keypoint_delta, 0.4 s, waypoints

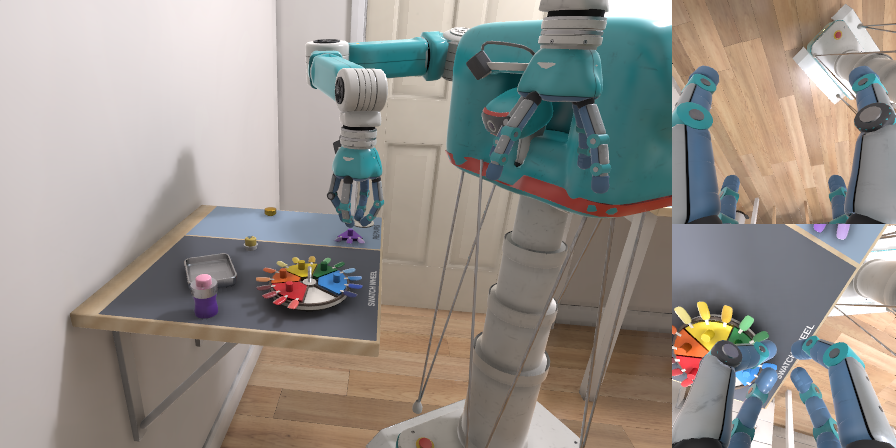R 41 274 706, 0 100 -2, 90 -1 -43, 22, tips 0 -18 123, 18 0 124, 0 18 123, -18 0 123. L 245 118 491, 0 100 1, -41 -1 91, 126, tips 0 73 123, 73 0 123, 0 -73 123, -73 0 123. Base. Camera 383, 1 38 93, 100 -3 0

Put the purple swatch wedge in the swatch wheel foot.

R499542651505500511497501499i500500500m500500500r499500500 L500500500 B500500500
